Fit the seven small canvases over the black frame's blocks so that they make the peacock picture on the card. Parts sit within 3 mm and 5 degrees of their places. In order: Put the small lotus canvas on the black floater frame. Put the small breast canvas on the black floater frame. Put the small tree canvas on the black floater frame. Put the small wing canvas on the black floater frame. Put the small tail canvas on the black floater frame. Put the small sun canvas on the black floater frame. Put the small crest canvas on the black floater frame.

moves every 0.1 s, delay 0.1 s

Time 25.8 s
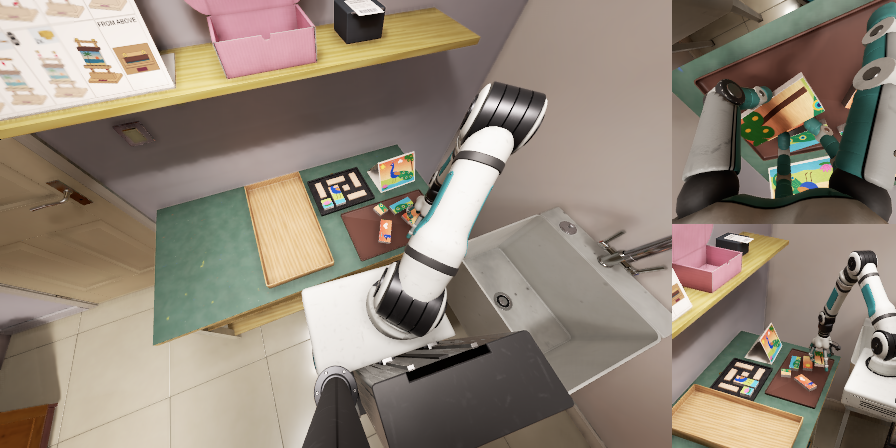C560 R592713381502600504439498579055t500464647i608465633m521529647r479529647l390465632e568562334

R455483543511476495500
R455492544511475494500
R455498544510475494500
R454499544509475495500
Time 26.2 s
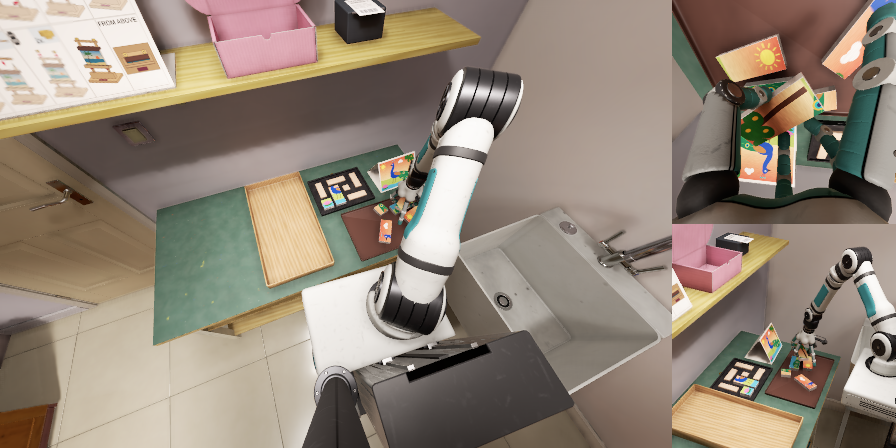C560 R575706399507598520415495553055t500464647i608465633m521529647r479529647l390465632e556557336

R454499544507475495500
R455500545503475496500
R455505546497475496500
R456510545492475497500
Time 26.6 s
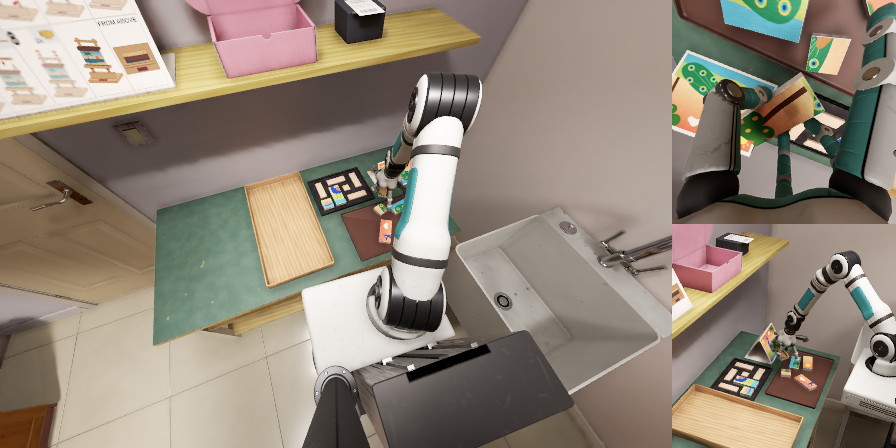C560 R557706416505595531403498522055t500464647i608465633m521529647r479529647l390465632e546562342

R459515542489477497500
R463518538489479498500
R468520533489482499500
R474519528490486499500
